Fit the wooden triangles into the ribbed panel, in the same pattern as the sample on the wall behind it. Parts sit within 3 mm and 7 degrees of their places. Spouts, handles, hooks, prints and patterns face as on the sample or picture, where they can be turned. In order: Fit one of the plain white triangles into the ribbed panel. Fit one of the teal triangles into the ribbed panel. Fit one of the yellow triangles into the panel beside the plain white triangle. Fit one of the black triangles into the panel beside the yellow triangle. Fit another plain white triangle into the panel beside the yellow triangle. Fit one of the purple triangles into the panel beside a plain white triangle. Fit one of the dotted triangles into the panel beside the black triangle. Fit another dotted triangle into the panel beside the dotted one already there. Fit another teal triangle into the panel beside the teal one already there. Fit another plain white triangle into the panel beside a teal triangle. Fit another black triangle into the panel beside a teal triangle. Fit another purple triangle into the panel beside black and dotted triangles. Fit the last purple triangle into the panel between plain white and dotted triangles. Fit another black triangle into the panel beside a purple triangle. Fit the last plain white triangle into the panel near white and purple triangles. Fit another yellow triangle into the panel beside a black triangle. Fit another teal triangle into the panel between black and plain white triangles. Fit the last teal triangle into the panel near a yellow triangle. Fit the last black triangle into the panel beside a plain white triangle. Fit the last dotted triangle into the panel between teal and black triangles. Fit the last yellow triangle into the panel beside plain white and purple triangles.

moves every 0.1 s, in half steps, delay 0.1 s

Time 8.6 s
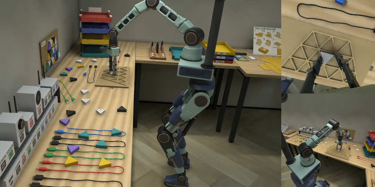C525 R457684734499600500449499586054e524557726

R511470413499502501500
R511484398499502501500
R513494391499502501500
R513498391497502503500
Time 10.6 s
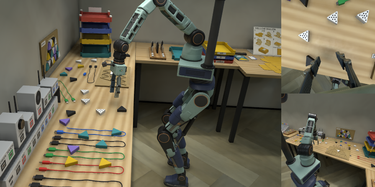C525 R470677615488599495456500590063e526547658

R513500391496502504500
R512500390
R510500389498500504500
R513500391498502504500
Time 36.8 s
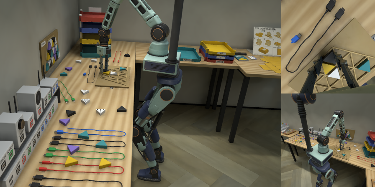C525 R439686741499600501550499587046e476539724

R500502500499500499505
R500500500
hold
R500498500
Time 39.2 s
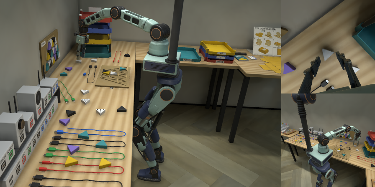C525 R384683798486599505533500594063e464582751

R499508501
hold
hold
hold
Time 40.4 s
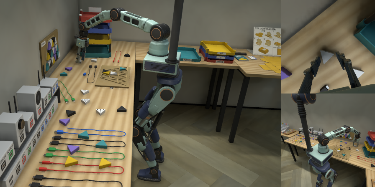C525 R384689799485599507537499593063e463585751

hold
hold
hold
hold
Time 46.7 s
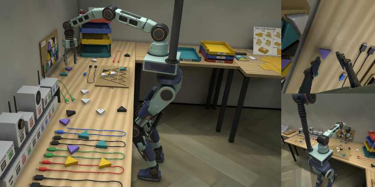C525 R372682752500600501573499568064e451587726

R490520501
hold
hold
hold
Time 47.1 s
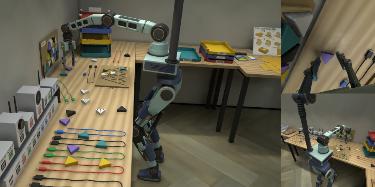C525 R371686752500600500571500571064e451590726

hold
R499508501501496501500
R500514503501494501500
R501518501500496500500
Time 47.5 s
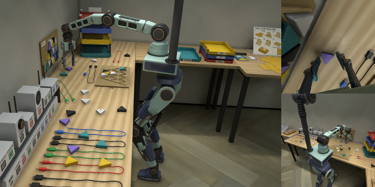C525 R370686753499600501570500572063e451590726

R501516501500498500500
R500510500
R500504500
hold
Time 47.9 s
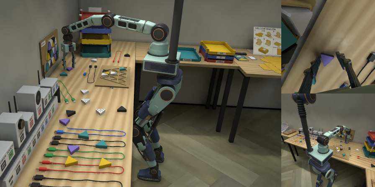C525 R371689753499600501568500573064e451592726

R500502500500500500479
hold
hold
hold
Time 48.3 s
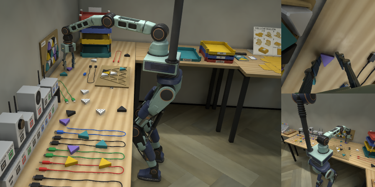C525 R370689753499600501568500573055e451592726

hold
hold
R500500500500500500495
R500496500
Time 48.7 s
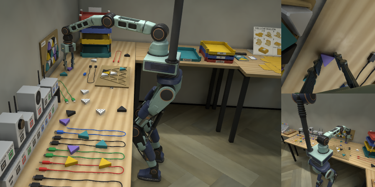C525 R370689753499600501568500573046e451592726

R500494500
R500488500
R500484500
R500476500500498500500
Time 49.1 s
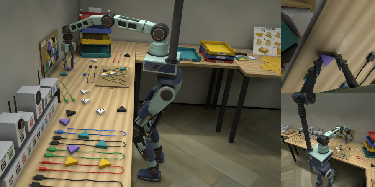C525 R370688753499600501568500573046e451591726

R503472500500494500500
R510468496500490500500
R517466489499486499500
R526468484499480499500
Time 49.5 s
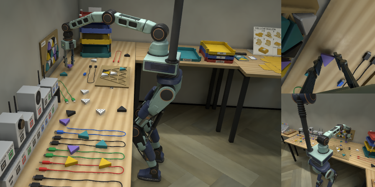C525 R372681752499600501564500577046e452582725

R534474481500474500500
R537480478500470500500
R540484478499466499500
R542490477499464499500
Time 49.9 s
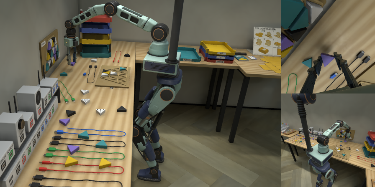C525 R378676749498600501549500587046e455570724

R542494477499464499500
R543496479500464497500
R543498479499464499500
R542498477500462500500
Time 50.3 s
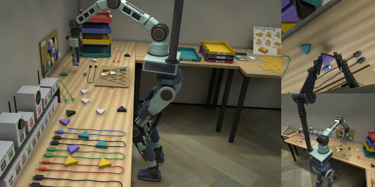C525 R387675744499600500524500597046e460559723

R543498476500462500500
R543500476500462500500
R542500477499464499500
R542500480499464499500
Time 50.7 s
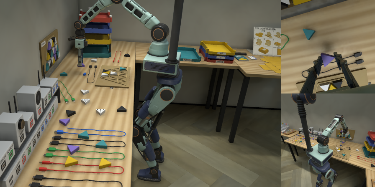C525 R397675738498600500494500600046e466551723

R542500477499462499500
R543498476500462500500
R543498479501464499500
R544500477499462499500
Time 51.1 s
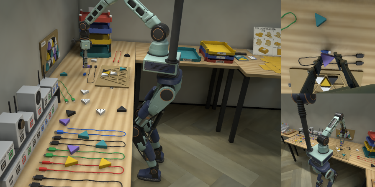C525 R406675733499600500466500594046e470545724

R542500477499462499500
R542500477500464500500
R542498477500464500500
R544500477499462499500
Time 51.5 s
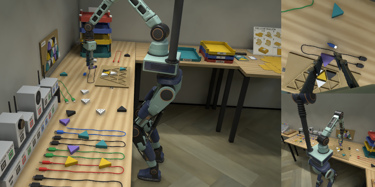C525 R417675728499600500438499579046e476539724

R544500477499462499500
R542500477500464500500
R542500477500464500500
R542500477499462499500
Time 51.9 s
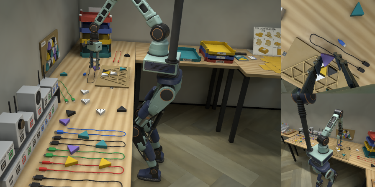C525 R425675723499600500421499561046e480536724

R543500479499462499500
R543502479500464500500
R540504478500464500500
R537506478501464499500
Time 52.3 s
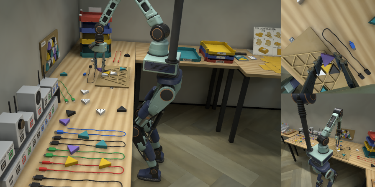C525 R436675718499600500405499532046e484532724

R534506481500466500500
R532508484500470500500
R526512487499476499500
R517518489499482499500
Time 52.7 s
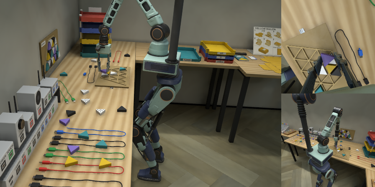C525 R442677714499600500401499510046e486531723

R510522493500486500500
R506520497500492500500
R501518499500496500500
R501514501
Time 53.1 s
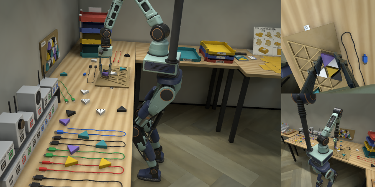C525 R445681712500600500400500499046e482533723

R500512503
R500506500
R499504499
hold
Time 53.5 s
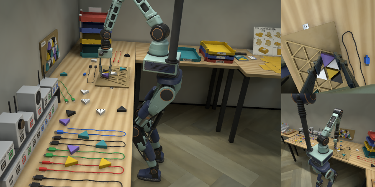C525 R445684713500600500400500499046e481534723

hold
hold
R500506500501500501500
R500510500
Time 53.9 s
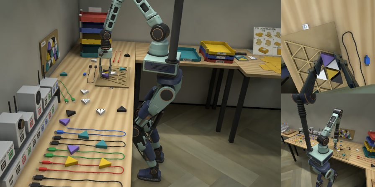C525 R445684713500600500400500499046e481534723

R501512501
R501512501
R500508500501500501500
R500504500501502501510
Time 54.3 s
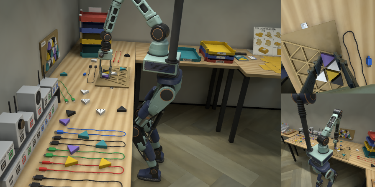C525 R445687713499600500400499499046e478536721

R500500500500500500505
hold
R500500500500500500500
R500500500
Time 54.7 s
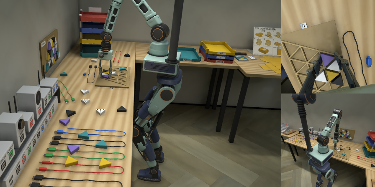C525 R445687713499600500400499499051e478536721

R500492500
R499482499500500500512
R499468487500504500500
R497460473500508500500
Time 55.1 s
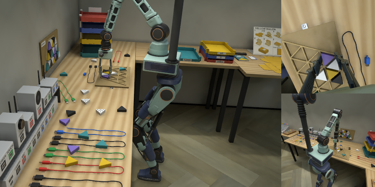C525 R445684712499600501400499499055e480535721

R490466449500516500500
R486480427500524500500
R484490416501530499500
R485494415500534500500
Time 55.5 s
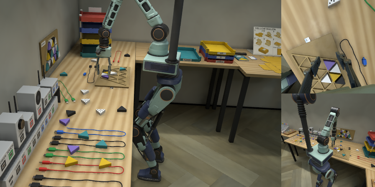C525 R442677697499600501401499517063e482530711

R484498413499536499500
R485500415499536499500
R485502415500536500500
R485500415500536500500
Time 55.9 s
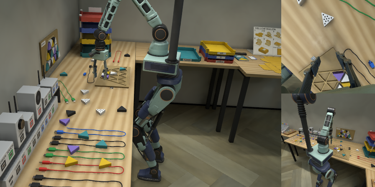C525 R439677680500600501409499541063e480532701

R485500415500536500500
R484500413499536501500
R484500413499536501500
R485500415500536500500
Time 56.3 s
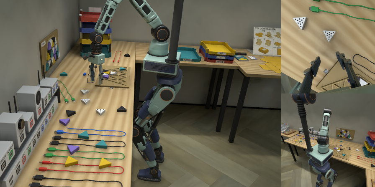C525 R436677661499600501423499564063e478534688

R485502415500536500500
R484500413499536501500
R484500413499536501500
R484502413499536501500
